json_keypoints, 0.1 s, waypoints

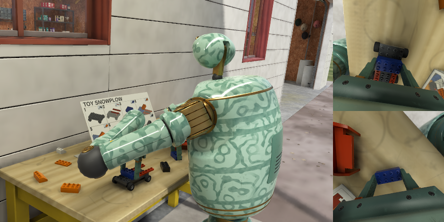R 345 -191 18, -10 -14 -99, -78 62 -1, 63. L 374 157 46, 1 1 -100, 99 -16 1, 63. Base. Camera -250 1097 590, 44 -86 -25, -88 -47 8
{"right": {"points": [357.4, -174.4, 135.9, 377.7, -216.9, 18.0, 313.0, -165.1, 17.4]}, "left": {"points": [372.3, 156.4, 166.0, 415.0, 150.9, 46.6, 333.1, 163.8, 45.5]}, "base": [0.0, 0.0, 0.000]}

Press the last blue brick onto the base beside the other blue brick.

{"right": {"points": [359.2, -173.4, 135.3, 373.4, -212.7, 17.5, 318.8, -168.9, 17.1]}, "left": {"points": [372.3, 156.2, 165.6, 416.4, 150.1, 45.9, 330.3, 163.1, 45.2]}}
